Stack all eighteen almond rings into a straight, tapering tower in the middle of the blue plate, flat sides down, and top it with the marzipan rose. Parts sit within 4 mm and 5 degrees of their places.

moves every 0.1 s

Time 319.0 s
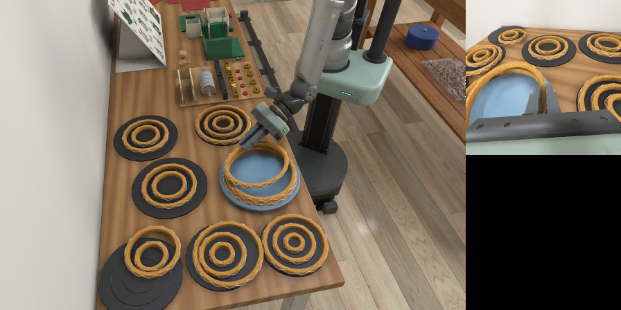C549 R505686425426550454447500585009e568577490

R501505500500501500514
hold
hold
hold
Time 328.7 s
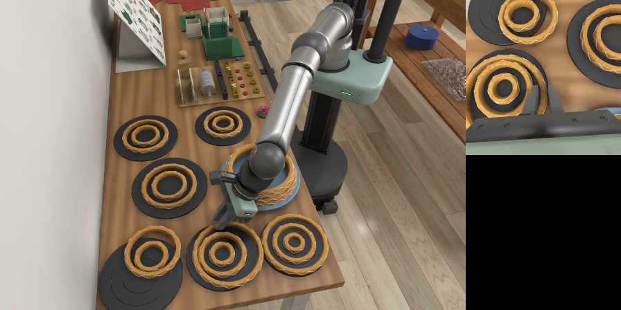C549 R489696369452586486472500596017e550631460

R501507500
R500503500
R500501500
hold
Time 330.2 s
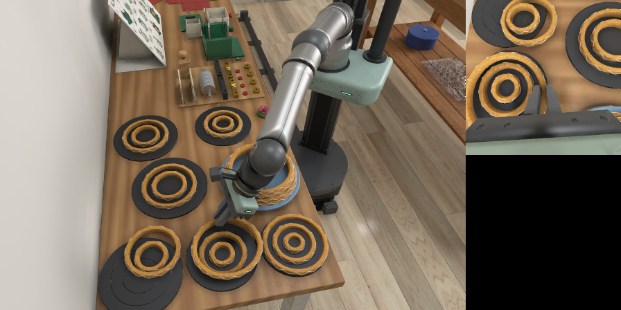C549 R489692369452586486471500596011e550629460

R504474510
R508473521
R512473531
R514477538500500499500
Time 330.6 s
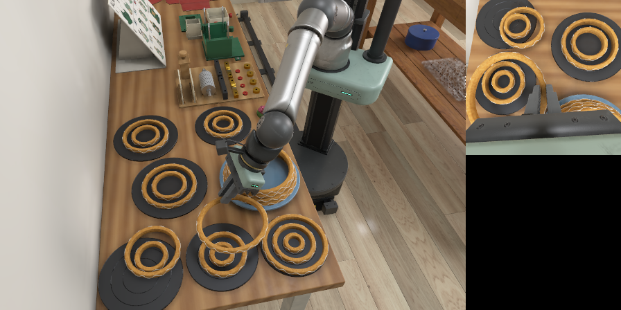C549 R492681377452586485471500596011e552609468

R515482540
R516486542
R517489542
R517491543
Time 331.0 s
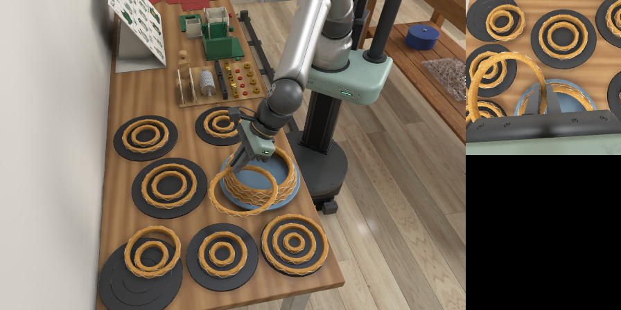C549 R499675396452587485471501596010e557588482

R517493543
R517496543
R517499542
R515501538
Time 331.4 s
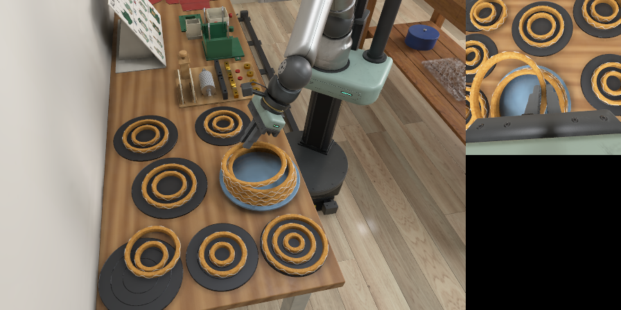C549 R507673417452587485471500596010e564575495

R512504531
R508507521
R505508511
R502505505
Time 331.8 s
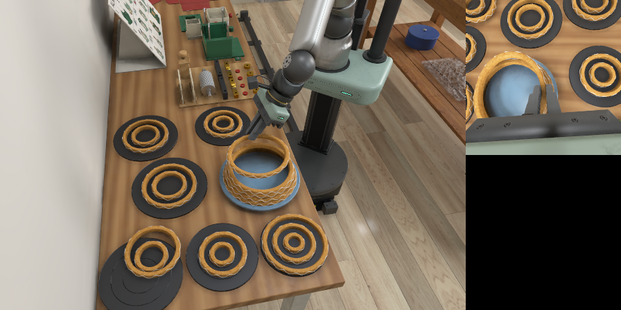C549 R511676425452587486471500596010e567571500

hold
R500500500
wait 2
R502504499
R503508499
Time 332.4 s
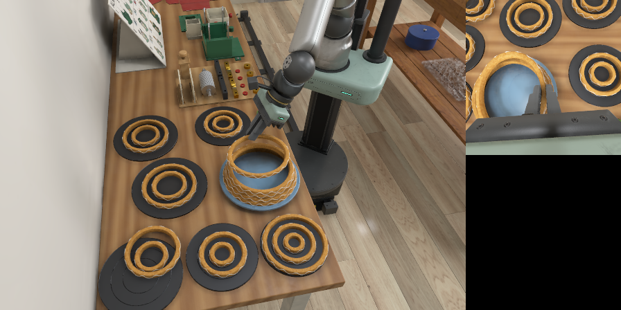C549 R511676425452587486472500596010e567571500

R502509500
R501509501
R500511500
R500512500
